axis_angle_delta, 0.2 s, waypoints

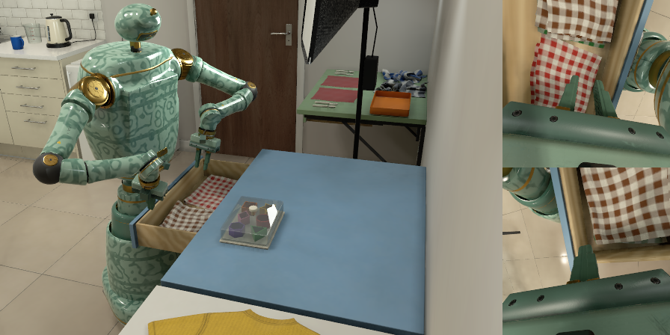R 274 -219 803, -29 24 -93, 94 27 -22, 0. L 262 98 823, -12 -21 -97, -97 -18 16, 26. Base. Camera 1334 -1306 1638, -46 78 -43, 86 51 -2

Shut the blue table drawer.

right position: -3.2 1.6 0.0; rotation: -0.50 0.10 0.86 1.0
left position: 0.0 0.1 -0.1; rotation: 0.88 -0.20 0.42 0.6
base: 0.0 0.0 0.0
